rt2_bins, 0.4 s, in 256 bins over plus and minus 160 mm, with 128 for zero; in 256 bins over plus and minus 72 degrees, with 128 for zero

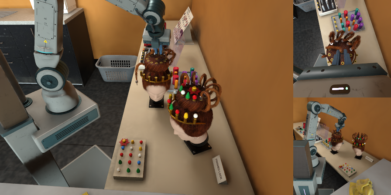R 457 -261 316, 44 25 -87, 48 -88 -1, 11. Base. Camera -176 -779 674, 57 55 -61, 68 -74 -2

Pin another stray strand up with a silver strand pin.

0 123 167 128 128 128 128 255 128 128 128
